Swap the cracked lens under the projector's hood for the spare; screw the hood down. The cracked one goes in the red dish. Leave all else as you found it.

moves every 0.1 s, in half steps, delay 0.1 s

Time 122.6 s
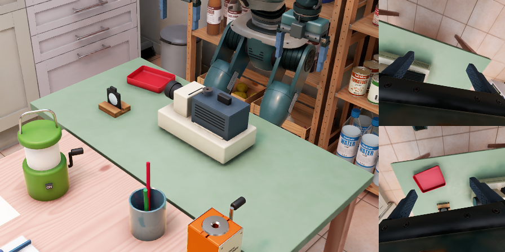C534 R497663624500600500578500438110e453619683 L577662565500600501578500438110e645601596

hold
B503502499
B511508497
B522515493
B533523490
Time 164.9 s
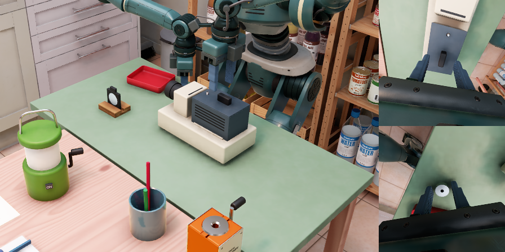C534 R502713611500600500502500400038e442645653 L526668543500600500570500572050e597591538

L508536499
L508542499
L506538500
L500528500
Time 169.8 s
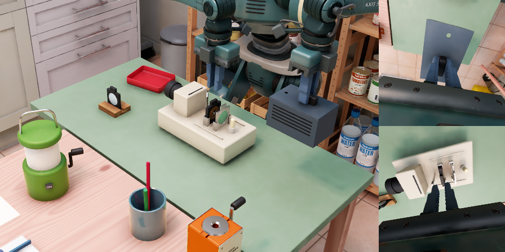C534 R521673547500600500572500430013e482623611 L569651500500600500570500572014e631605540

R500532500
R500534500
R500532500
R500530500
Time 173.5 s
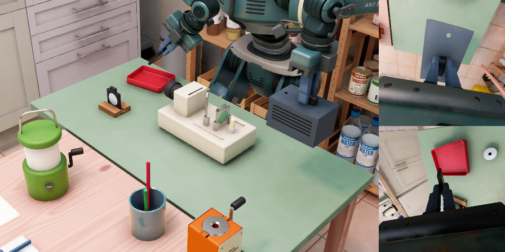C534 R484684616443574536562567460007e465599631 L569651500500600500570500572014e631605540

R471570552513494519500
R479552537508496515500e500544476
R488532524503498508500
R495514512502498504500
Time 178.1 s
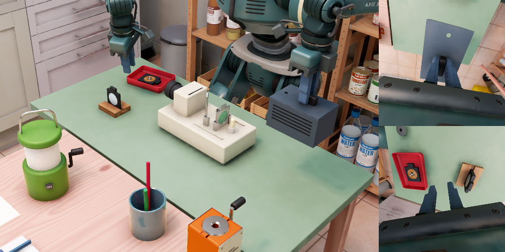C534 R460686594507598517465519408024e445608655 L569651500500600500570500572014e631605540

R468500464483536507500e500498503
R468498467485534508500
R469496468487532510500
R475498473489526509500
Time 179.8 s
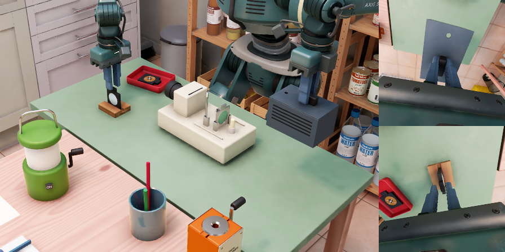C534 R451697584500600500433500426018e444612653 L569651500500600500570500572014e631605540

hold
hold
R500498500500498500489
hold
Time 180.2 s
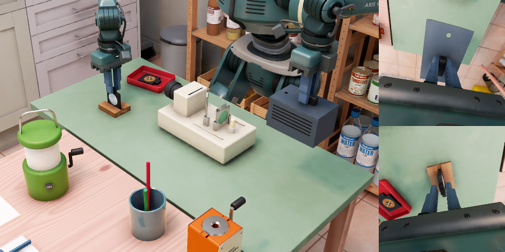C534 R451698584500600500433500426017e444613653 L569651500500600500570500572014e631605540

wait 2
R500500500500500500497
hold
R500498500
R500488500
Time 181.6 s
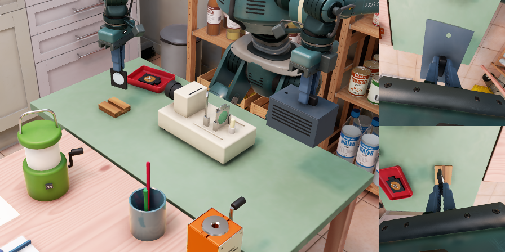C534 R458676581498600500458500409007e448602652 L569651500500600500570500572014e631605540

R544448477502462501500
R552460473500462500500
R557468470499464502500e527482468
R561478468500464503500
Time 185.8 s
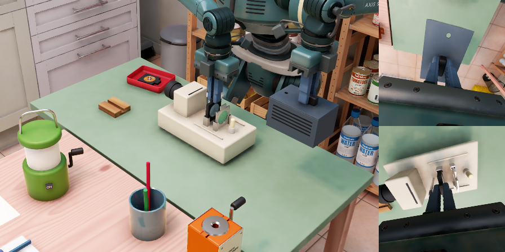C534 R521683548500600500572500430007e484615612 L569651500500600500570500572014e631605540

R500510500
R500508500
hold
hold
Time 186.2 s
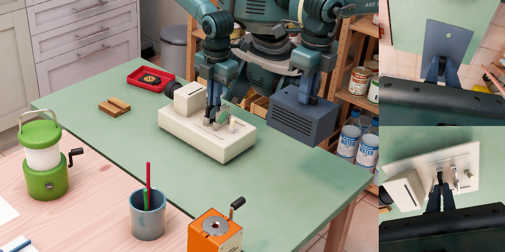C534 R521685548500600500572500430007e484616612 L569651500500600500570500572014e631605540

R500500500
hold
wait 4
R500500500500500500506
hold
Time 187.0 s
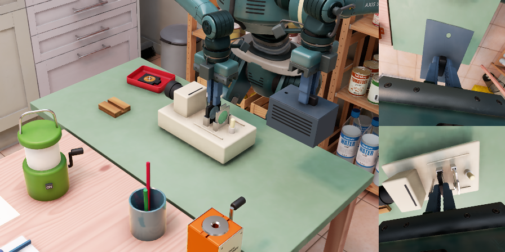C534 R521685548500600500572500430012e484616612 L569651500500600500570500572014e631605540

hold
hold
R500494500
R500482500
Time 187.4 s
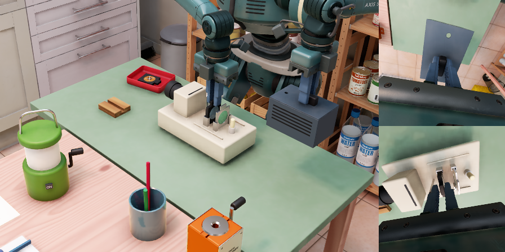C534 R521684548500600500572500430013e484616612 L569651500500600500570500572014e631605540

R500464500500498500500
R500450500500496500500
R499442504499490502500 L495498506
R497440513500484500500 L485498514
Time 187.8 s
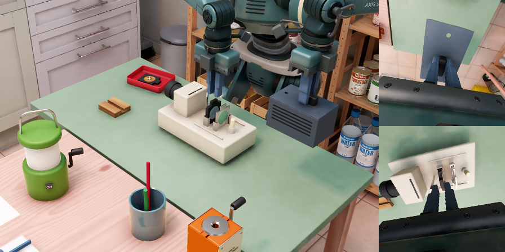C534 R521675548500600500574500433013e484611613 L568651501500600500570500572014e631605540

R490454533500478500527 L470498532
R480478560500476500500 L450500552
R474496583500472500500 L434498567
R470502596500470500500 L425498575
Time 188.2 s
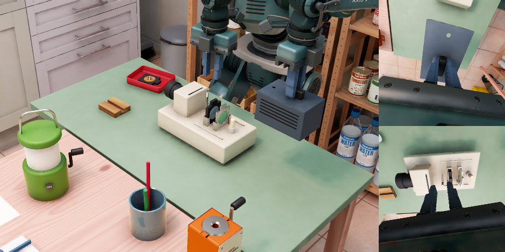C534 R518669557500600500583500445026e478607617 L561651508500600500570500572014e629602539

R471504601500470500500e430480563 L422498578502500501500
R469506603502470501500 L424500579
R468506604502470501500 L424500579e443468499
R468506602501470498500 L424500579e436470501
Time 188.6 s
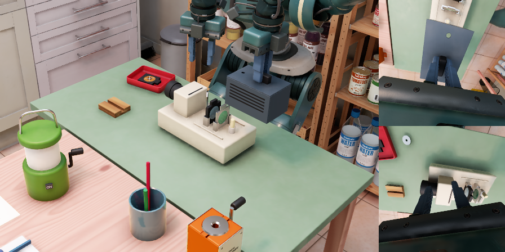C534 R511670581499600499595500467040e459603634 L543651527500600500570500572014e616593539

R469506603501470498500 L426500576
R469510603502470501500 L434500567
R472522594502468501500 L450512552
R475544578503466500500e462524557 L471534531
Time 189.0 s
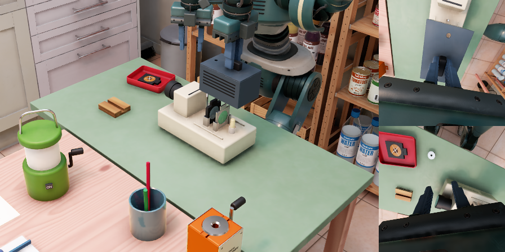C534 R505671600500600499599500487040e450604647 L530652540500600500570500572014e605587541

R482568558503464500500e471536533 L487552512
R490588533502464501500e482544506 L496562502
R495596515502468501500 L500564500
R499594504500472500500 L501566498
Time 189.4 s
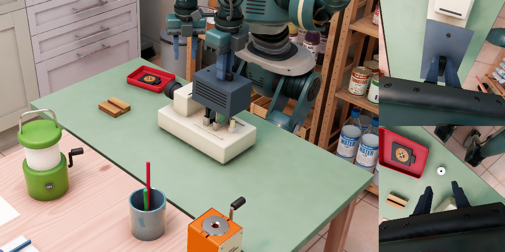C534 R502689611500600500599500515040e443614653 L527665543500600500570500572014e599589539

R499578502500478500500 L500556500
R500552500500486500500 L500544500
R500528500500492500500 L500526500
hold
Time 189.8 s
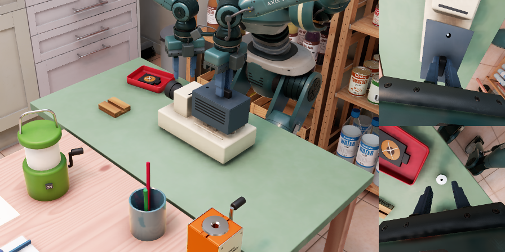C534 R502701611500600500596500527040e443621650 L527675542500600500570500572014e596592537

L500500500
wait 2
R500500500 L500500500
L500502500
L500504500
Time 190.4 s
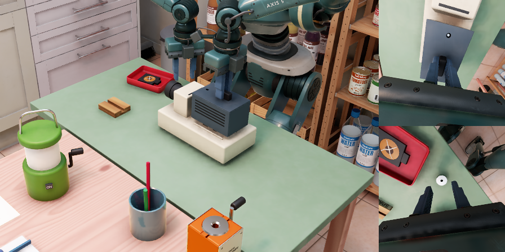C534 R502702611500600500596500528040e443622650 L527675542500600500570500572014e596592537

L500506500
L500506500
L500508500
L500508500
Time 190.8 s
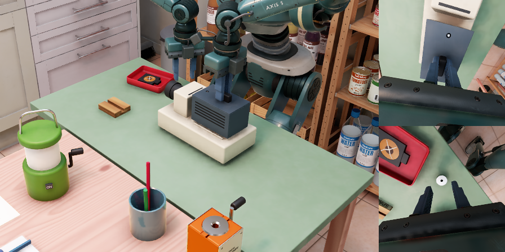C534 R502702611500600500596500528040e443622650 L527677542500600500570500572014e595593536

L500510500e500510494
L500508500
L500508500
hold
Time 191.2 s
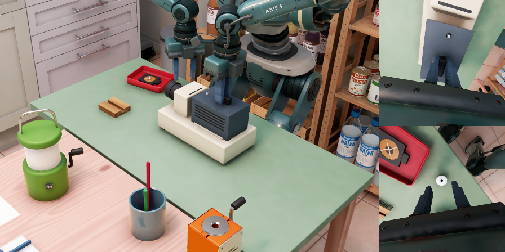C534 R502701611500600500596500528040e443622650 L527678542500600500570500572014e595594536

L500498500
hold
hold
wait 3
R500512500500500500496
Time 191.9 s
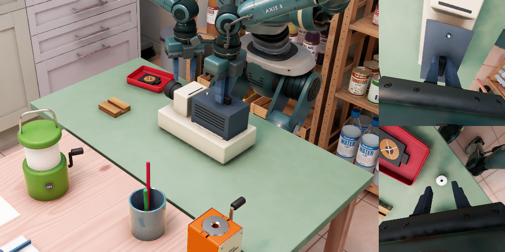C534 R502702611500600500596500528040e443622650 L527678542500600500570500572014e595594536

R500526500 L500500500500500500522
R500542500
R500548500
R500542500
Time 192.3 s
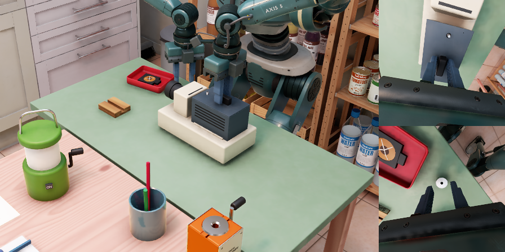C534 R502708611500600500596500527036e443627649 L527678542500600500570500572031e595594536

R501530498
R500516500
R500506500
hold
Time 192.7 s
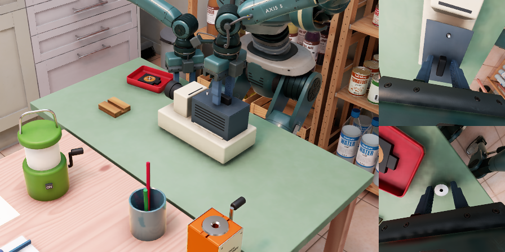C534 R502714611500600500596500528036e443629648 L527678542500600500570500572036e595594536

R500500500500500500483
hold
hold
hold
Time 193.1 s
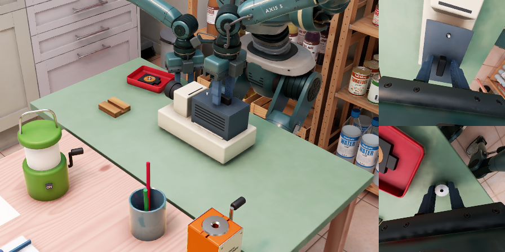C534 R502714611500600500596500528026e443629648 L527678542500600500570500572036e595594536

R500496500 L500498500
R500486500 L500486500
R500468500500500500490 L500470500
R500440500 L504448495
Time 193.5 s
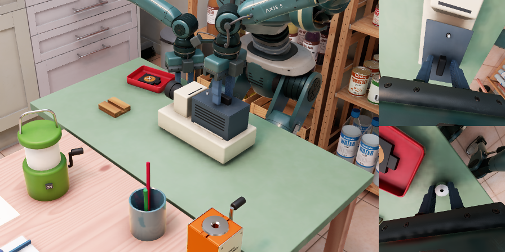C534 R502712611500600500596500528025e443627648 L527676542500600500570500572036e596593536

R500414500 L513432488
R500398500e502434523 L533440468
R501392498500498500500 L553460448
R503388490 L566474430
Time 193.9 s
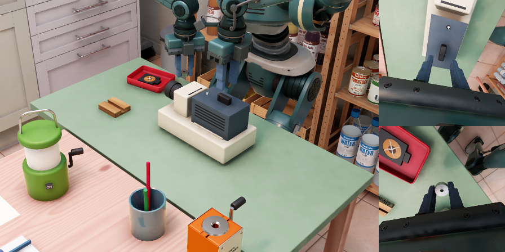C534 R502693611500600500596500528025e443615653 L532664538500600500570500572036e606591538

R507396480 L572482425e574532497
R512412452 L576484421e572536499
R520432425 L579484420e566534504
R526460406500498500500 L579484420498500499500e554532504
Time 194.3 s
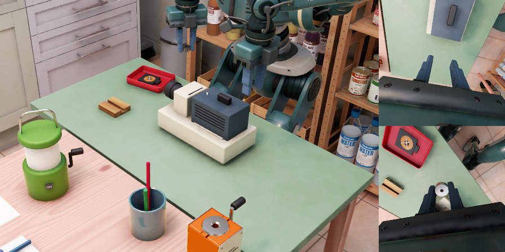C534 R504672604500600500596500528025e448606650 L547660522499600501570500572036e622598538

R526482396500498500500 L578486422e549532505
R527496392 L572484425e539528504
R527500392 L566486433
R527502392 L549490450
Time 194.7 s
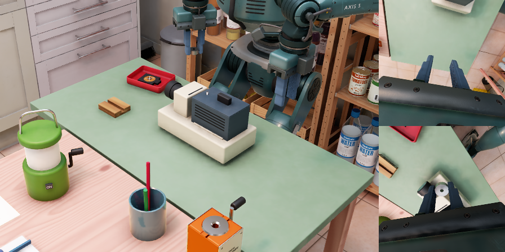C534 R510668582500600501596499529025e459606633 L563657506499600501570500572036e631605539

R526502390497498500500 L530494468
R523502396 L513496485
R521502408
R516502432
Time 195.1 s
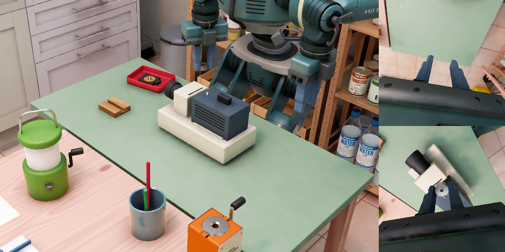C534 R515668560500600501595499530025e473610619 L569656500499600501570500572036e632606540

R509502455
R503502479
R501502493500500500500
hold
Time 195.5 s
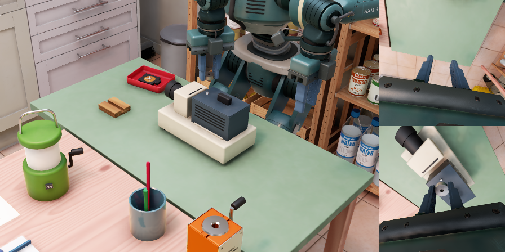C534 R517669551500600500595500530025e478612616 L569656500500600500570500572036e632606539

hold
R497512500
R497522500
R499534502e497508500
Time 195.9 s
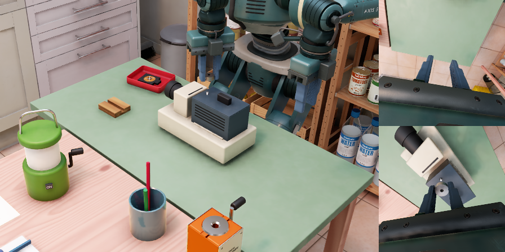C534 R517670551500600500595500530025e478613615 L569656500500600500570500572036e632606539

R500540500
R500532500
R500520500
R499512502
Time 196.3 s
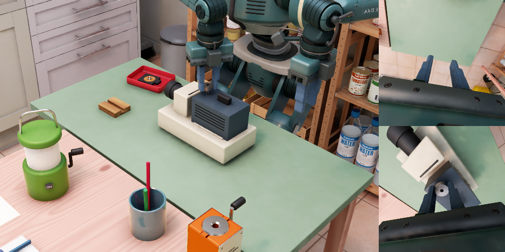C534 R517677552500600500595500530025e477615615 L569656500500600500570500572036e632606540

R500510500
R500506500
hold
hold
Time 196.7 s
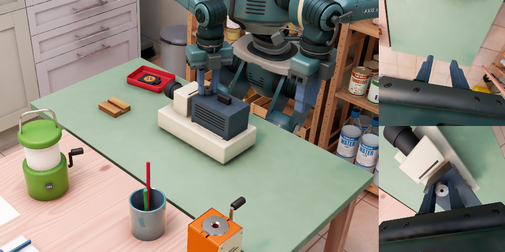C534 R517679552500600500595500530025e477616615 L569656500500600500570500572036e632606540

R500502500500546500500
R500502500500590500500
R500502500500610500500
R500502500500612500500
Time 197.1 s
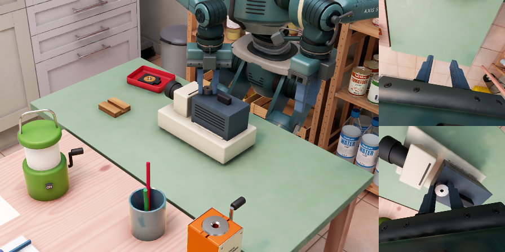C534 R517679552500600500598500479025e478614615 L569656500500600500570500572036e632606540

R500502500500612500500e507482501
R500502500500612500500
R500502500501612498500
R501502498501612498500
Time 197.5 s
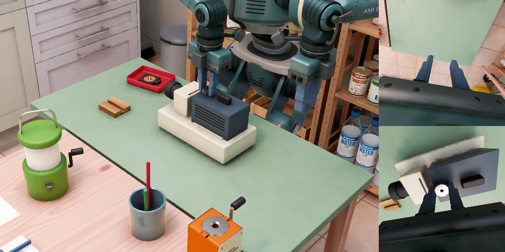C534 R517679552500600500551500414025e479611615 L569656500500600500570500572036e632606539

R501502498500612500500e511480502
R501502498500612500500
R501502498500612500500
R501502498500612500500
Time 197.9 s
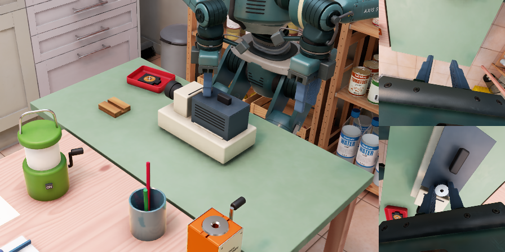C534 R517679552500600500472500404025e481607616 L569656500500600500570500572036e632606539

R501502498500610497500e516476503
R501502498498612499500
R501502498500614500500
R501502498501612498500
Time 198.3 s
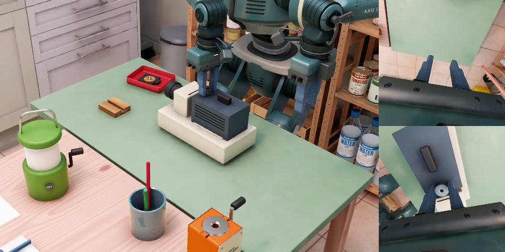C534 R517679552500600500411500454025e485602616 L569656500500600500570500572036e632606540

R501502498501612498500e507492501
R500502497501612498500e503498500
R500502497501612498500e497504500
R500502497500612500500
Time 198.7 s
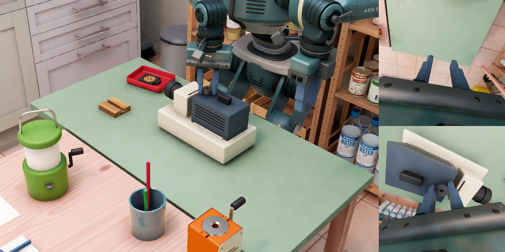C534 R517679552500600500406500533025e486601616 L569656500500600500570500572036e632606540

R500502497498612499500e497502500
R498502499498612499500e492506501
R498502499498612499500e496504499
R500502500498612499500e497500500
